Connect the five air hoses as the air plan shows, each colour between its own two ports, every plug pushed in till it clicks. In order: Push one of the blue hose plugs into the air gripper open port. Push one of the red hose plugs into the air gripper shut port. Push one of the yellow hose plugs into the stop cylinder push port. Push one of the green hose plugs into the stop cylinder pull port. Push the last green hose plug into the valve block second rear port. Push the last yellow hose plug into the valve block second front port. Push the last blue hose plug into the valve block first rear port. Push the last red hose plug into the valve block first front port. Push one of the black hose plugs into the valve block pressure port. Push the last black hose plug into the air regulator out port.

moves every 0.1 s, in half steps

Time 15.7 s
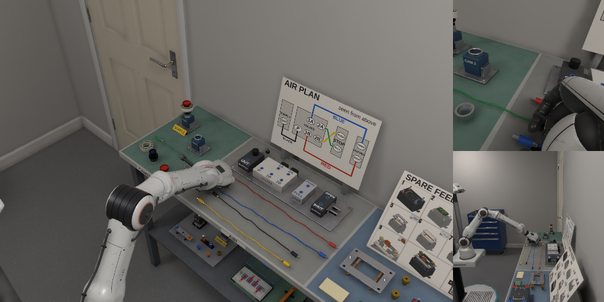C542 R478828567469591528567500574013t524542654i525591656m509562605r486557594l470556585e435723442

R503508501
R503508501
R503506501
R503506501
R503508501
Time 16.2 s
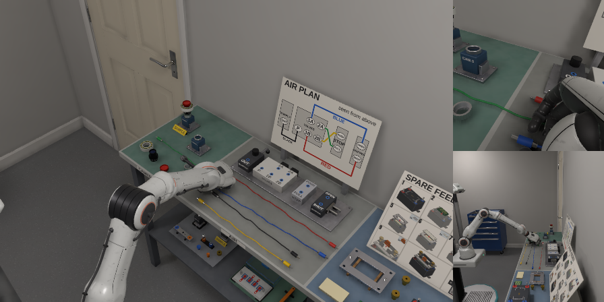C542 R479831568469591528567500574013t524542654i525591656m509562605r486557594l470556585e436724443

R499498498
hold
R499498496
hold
hold
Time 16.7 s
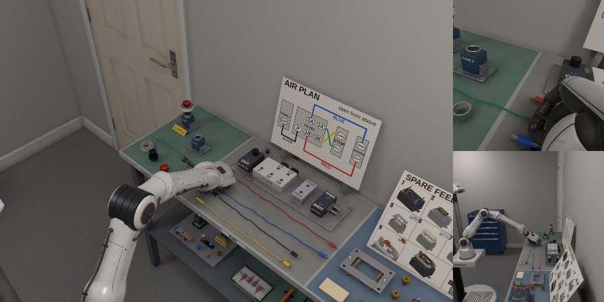C542 R479831568469591528567500574013t524542654i525591656m509562605r486557594l470556585e436724443

hold
R499500498t500503500i500498500
R499502498t500506500i501495500
hold
R499502496i501495500
